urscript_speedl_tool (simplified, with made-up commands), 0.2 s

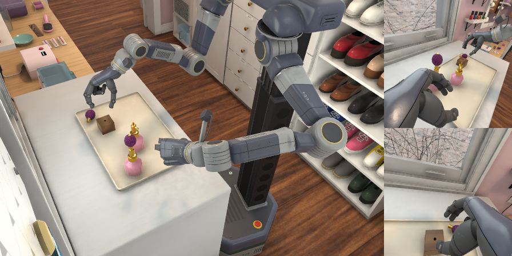R -294 827 946, -6 91 -40, -98 -12 -13, 49, tips 15 15 124, 24 78 125, 6 79 125, -10 40 66, -21 39 59. L -29 799 736, 1 70 71, 100 0 -2, 35, tips 15 -22 124, 23 -72 126, 6 -72 125, -10 -40 66, -21 -39 59. Base. Camera 936, 2 70 71, 100 -3 0

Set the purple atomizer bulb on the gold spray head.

right: speedl(in_tool([-0.176, 0.116, 0.073, -0.41, 0.38, 0.54]), a=5)
right: rq_move(124)
right: set_thumb([0.000, 0.000, 0.000])
right: set_index([0.000, 0.000, 0.000])
right: set_middle([0.000, 0.000, 0.000])
right: set_ring([0.000, 0.000, 0.000])
right: set_little([0.000, 0.000, 0.000])
left: speedl(in_tool([0.000, 0.000, 0.000, 0.00, 0.00, 0.00]), a=5)
left: rq_move(163)
left: set_thumb([0.000, 0.000, 0.000])
left: set_index([0.000, 0.000, 0.000])
left: set_middle([0.000, 0.000, 0.000])
left: set_ring([0.000, 0.000, 0.000])
left: set_little([0.000, 0.000, 0.000])
set_base([0.000, 0.000, 0.00])
